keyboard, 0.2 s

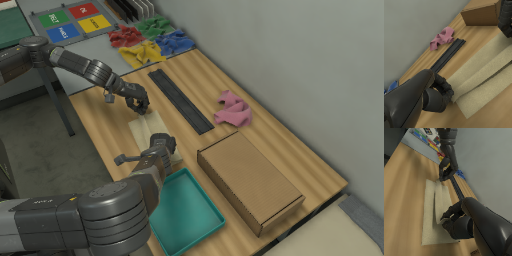R -108 797 571, 0 98 21, -2 -21 98, 0, tips 17 49 121, 27 54 126, 4 53 125, -13 48 122, -28 50 110. L -199 798 772, 0 100 0, -95 0 -30, 0, tips 15 -50 119, 23 -55 124, 4 -52 123, -12 -51 122, -27 -53 110. Base. Camera 841, 0 76 65, 100 0 0

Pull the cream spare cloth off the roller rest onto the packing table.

R> a7 f7 s4 L> a6 f6 s4 j1
